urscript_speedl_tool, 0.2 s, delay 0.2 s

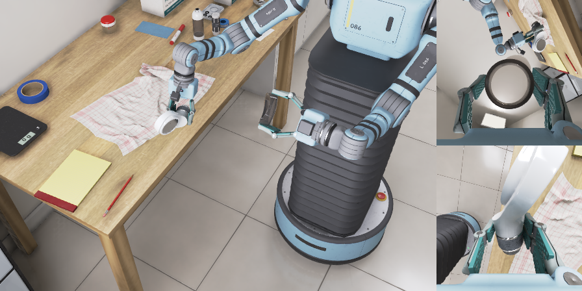R -146 1092 1129, -13 98 -13, -95 -8 30, 50. L 121 873 924, -81 4 59, -31 82 -49, 85. Camera 1946, -2 74 68, 100 2 0

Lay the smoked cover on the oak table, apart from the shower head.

speedl(in_tool([-0.149, 0.119, 0.094, -0.11, -0.39, 0.44]), a=5) # right
rq_move(168) # right
speedl(in_tool([0.000, 0.000, 0.000, 0.00, 0.00, 0.00]), a=5) # left
rq_move(95) # left
